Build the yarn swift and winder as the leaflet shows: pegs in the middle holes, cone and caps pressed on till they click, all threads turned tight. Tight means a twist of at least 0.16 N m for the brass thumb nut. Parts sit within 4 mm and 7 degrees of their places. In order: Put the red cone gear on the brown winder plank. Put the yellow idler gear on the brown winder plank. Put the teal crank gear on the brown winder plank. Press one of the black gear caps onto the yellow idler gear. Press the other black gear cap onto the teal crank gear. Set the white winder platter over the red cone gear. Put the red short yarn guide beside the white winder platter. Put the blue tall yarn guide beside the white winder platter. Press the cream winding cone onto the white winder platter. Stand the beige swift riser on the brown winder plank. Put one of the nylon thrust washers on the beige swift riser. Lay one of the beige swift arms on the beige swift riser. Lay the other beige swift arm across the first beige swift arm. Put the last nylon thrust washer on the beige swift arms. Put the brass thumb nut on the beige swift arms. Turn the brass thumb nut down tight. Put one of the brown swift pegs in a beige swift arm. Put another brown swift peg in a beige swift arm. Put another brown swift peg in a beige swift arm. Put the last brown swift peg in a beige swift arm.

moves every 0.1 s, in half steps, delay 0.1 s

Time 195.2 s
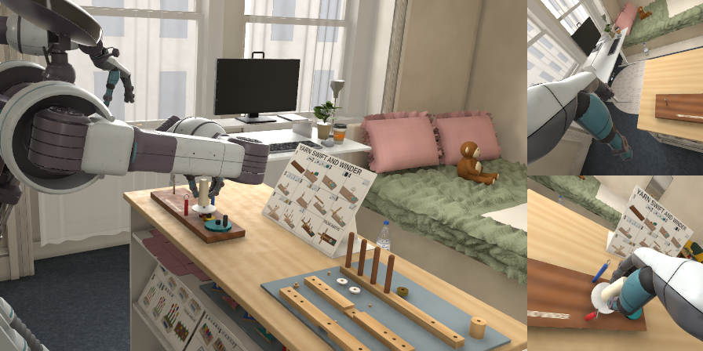C517 R461665709499600500596501528027t521535653i533583654m510582653e499604605 L377597755500600500463500407119t521514652i530370654m506370654e257541695

hold
hold
hold
hold
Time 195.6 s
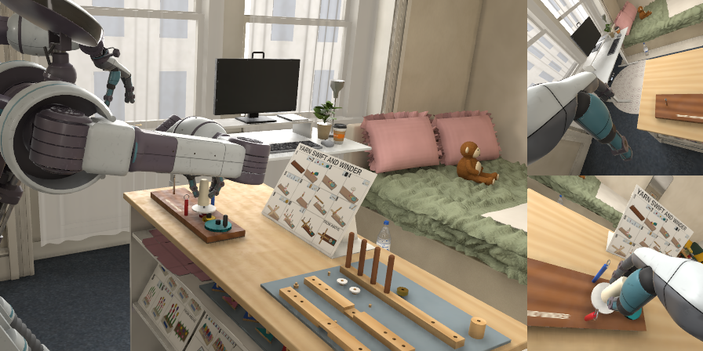C517 R461665709499600500596501528028t521535653i533583654m510583654e499604605 L378597755500600500463500407119t521514652i530370654m506370654e257541695

hold
R500498500
R502496500
R504496501
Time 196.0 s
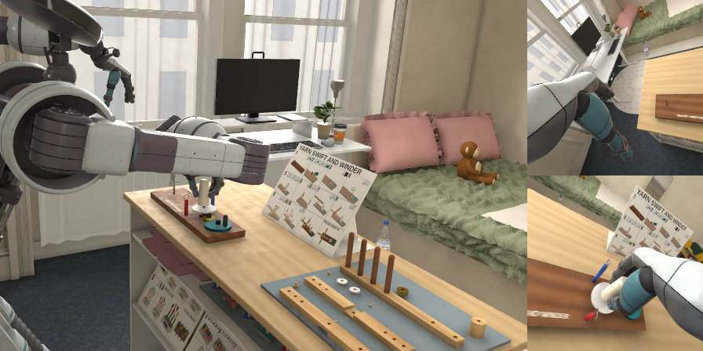C517 R461665709499600500596501528028t521535653i533583654m510583654e499604605 L378597755500600500463500407119t521514652i530370654m506370654e257541695

R504498501
R502502500
R502506500
R500510500
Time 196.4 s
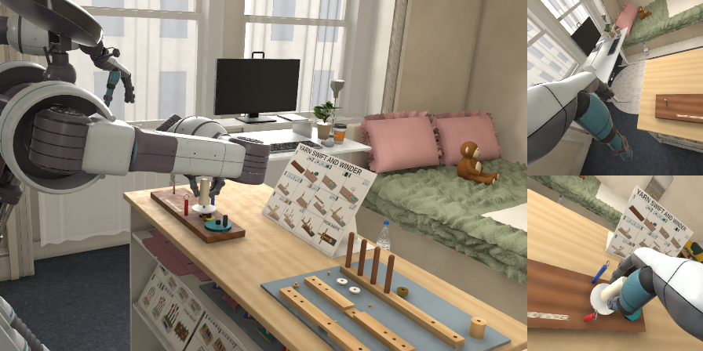C517 R462665709499600500596501528028t521535653i533583654m510583654e499604604 L378597755500600500463500407119t521514652i530370654m506370654e257541695

R500510500
R500510500
R500510500
R500512500
